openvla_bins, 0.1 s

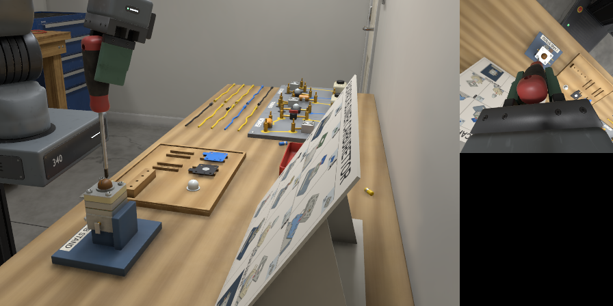R -169 -111 601, -26 95 19, -55 -31 77, 33. Base. Camera 1221, 1 -93 -36

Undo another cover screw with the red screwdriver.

129 130 126 127 168 143 0 128 128 128
